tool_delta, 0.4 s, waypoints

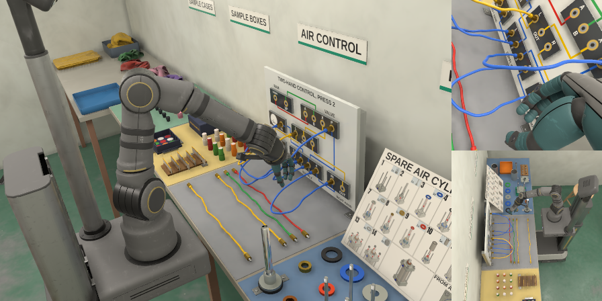R 83 683 1050, 8 100 -2, 51 -2 86, 22, tips 13 22 104, 18 56 105, 4 57 105. Base. Camera 881, -6 48 88, 99 12 0

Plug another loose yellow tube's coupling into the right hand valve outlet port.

R513452656507511566501t500499500i500501500m500499500 B500500500
